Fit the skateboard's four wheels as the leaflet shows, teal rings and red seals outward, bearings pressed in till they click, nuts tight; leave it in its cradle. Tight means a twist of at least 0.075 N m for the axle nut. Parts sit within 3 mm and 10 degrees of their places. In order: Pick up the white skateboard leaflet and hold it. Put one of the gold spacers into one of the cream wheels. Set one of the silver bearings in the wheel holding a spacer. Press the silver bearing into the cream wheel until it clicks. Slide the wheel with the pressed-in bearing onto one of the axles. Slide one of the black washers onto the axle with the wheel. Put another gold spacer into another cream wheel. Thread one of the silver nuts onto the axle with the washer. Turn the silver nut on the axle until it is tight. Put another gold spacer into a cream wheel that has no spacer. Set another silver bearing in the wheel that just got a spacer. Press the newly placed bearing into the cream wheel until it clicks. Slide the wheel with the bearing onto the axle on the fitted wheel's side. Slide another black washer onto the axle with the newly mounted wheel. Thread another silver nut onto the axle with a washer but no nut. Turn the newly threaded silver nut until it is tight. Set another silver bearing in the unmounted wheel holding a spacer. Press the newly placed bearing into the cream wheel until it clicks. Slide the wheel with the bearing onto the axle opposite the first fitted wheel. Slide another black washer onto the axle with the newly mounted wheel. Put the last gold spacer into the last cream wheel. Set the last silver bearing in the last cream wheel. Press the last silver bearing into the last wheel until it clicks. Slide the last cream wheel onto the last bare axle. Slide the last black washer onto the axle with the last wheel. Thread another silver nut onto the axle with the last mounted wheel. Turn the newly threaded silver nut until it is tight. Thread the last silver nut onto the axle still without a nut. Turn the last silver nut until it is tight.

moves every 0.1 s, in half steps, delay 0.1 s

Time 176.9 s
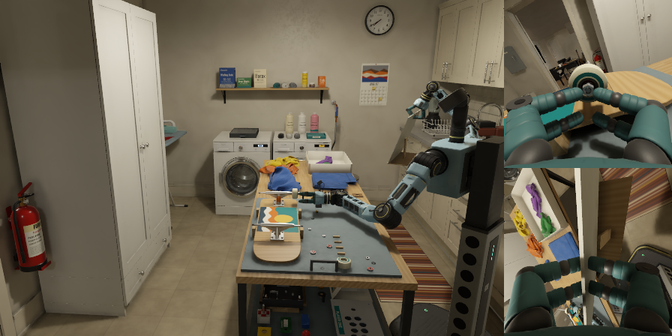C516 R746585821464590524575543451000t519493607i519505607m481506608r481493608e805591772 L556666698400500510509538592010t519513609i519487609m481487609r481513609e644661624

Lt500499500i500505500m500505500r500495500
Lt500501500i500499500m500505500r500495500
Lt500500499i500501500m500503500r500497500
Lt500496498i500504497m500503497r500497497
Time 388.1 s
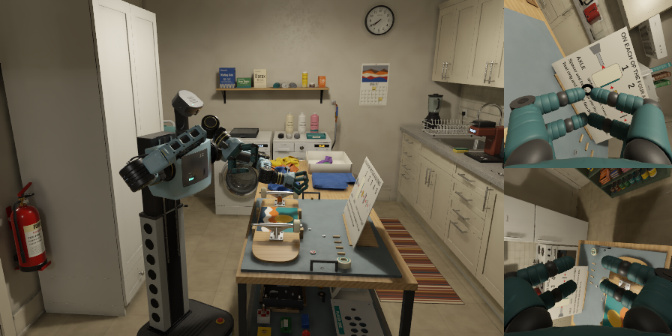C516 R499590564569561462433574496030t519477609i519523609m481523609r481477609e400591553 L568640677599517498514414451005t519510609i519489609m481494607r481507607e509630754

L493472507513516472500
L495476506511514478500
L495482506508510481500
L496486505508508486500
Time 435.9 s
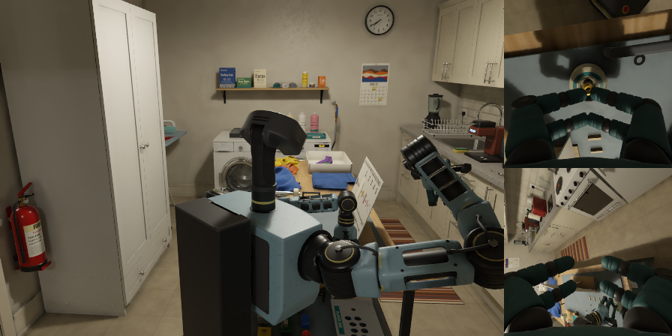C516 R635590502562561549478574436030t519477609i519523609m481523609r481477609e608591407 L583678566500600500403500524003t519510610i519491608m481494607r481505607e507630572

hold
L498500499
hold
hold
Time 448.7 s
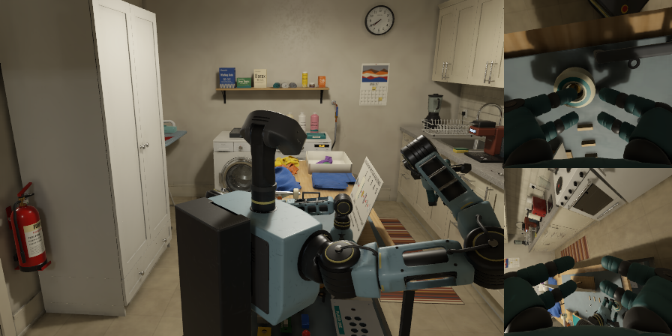C516 R635590502562561550478574436030t519477609i519523609m481523609r481477609e608591407 L580680566500600500403500524024t519520610i519480608m481480609r481520609e503632574

L496502505
L496502505i500500501
L496502505i500500502
L496502505
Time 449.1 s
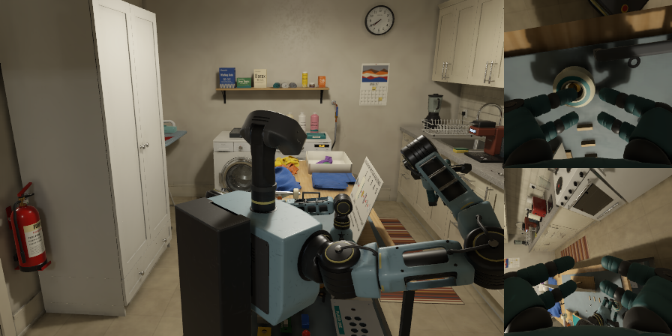C516 R635590502562561550478574436030t519477609i519523609m481523609r481477609e608591407 L580680567500600500403500524024t519520610i519480608m481480609r481520609e503632574

L495502504
L496498505
Li500500499
L498498503
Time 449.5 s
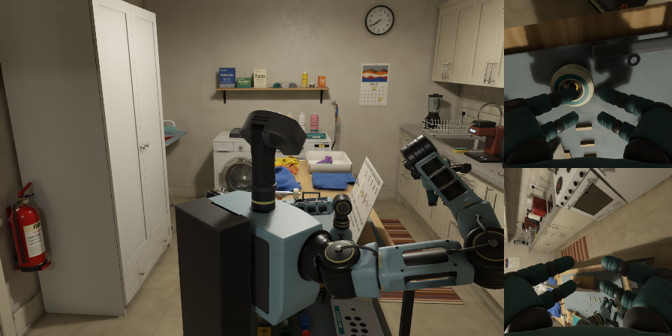C516 R635590502562561550478574436030t519477609i519523609m481523609r481477609e608591407 L579681568500600500403500524024t519520610i519480610m481480609r481520609e503632574

L497498500
L497498498
L497492498
L498484496
L502470497
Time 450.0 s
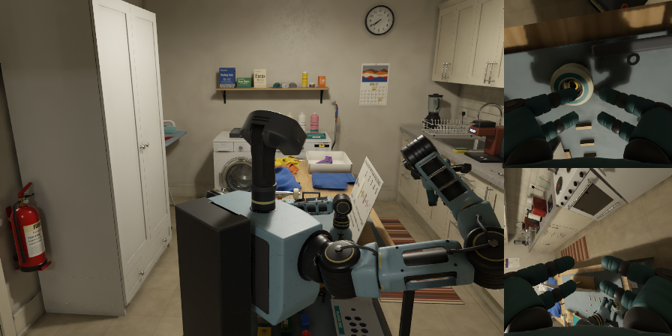C516 R635590502562561549478574436030t519477609i519523609m481523609r481477609e608591407 L579680568500600500403500524024t519520610i519480609m481480609r481520609e503632574

L509460494
L520460492
L527468490
L523482492
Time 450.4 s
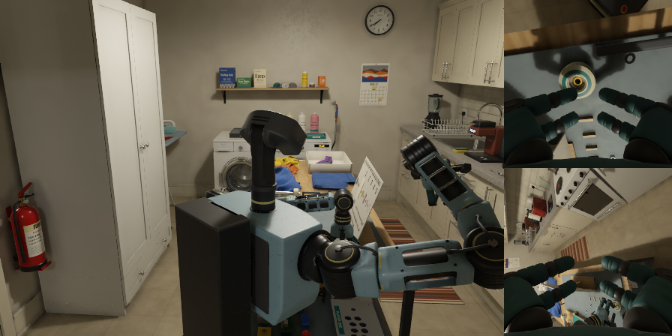C516 R635590502562561549478574436030t519477609i519523609m481523609r481477609e608591407 L581675567500600500403500524024t519520610i519480609m481480609r481520609e505630574

hold
hold
L498498499
hold
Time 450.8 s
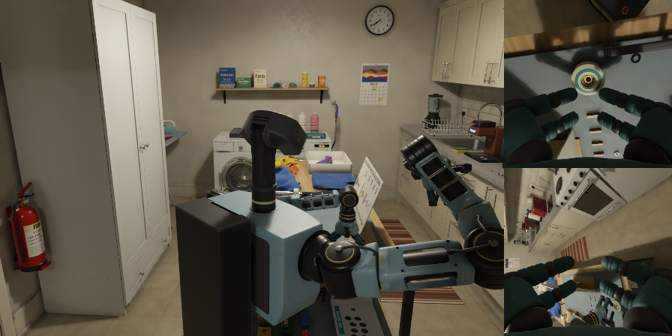C516 R635590502562561549478574436030t519477609i519523609m481523609r481477609e608591407 L584673566500600500403500524024t519520610i519480609m481480609r481520609e508629572

hold
L486500509501512498500
L474502523500528500500
L456506540500548500500e457494528
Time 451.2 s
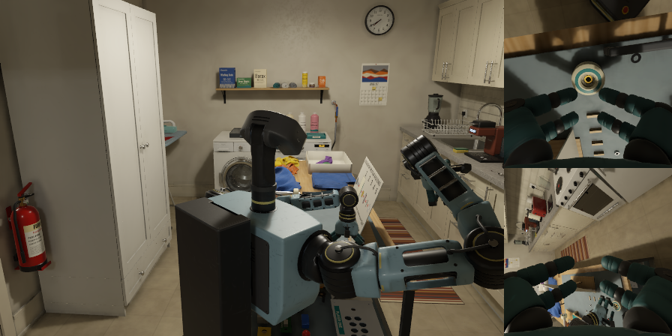C516 R635590502562561550478574436030t519477609i519523609m481523609r481477609e608591407 L583673567501600500404500527024t519520610i519480609m481480609r481520609e506629573

L443508555500566500500
L429508567500580500500
L425508574500588500500
L426508572502586501500
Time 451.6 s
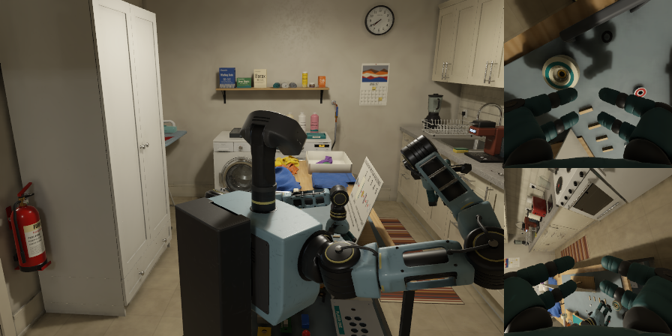C516 R635590502562561550478574436030t519477609i519523609m481523609r481477609e608591407 L575674576501600500420501560024t519520610i519480609m481480609r481520609e496628579

L432508564502578501500
L445506552500564503500
L459504537500548503500
L476502522
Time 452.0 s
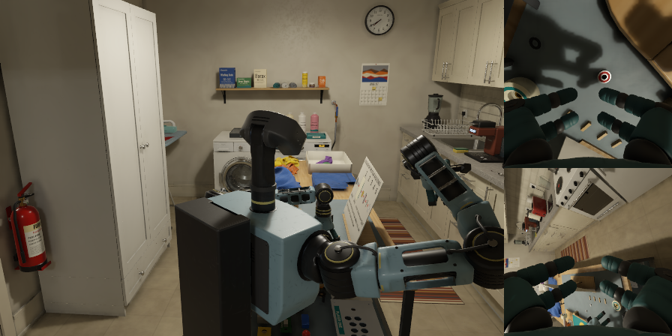C516 R635590502562561550478574436030t519477609i519523609m481523609r481477609e608591407 L564676586501600500452500588024t519520610i519480609m481480609r481520609e487627583

L489502509500512500500
hold
hold
L498498499
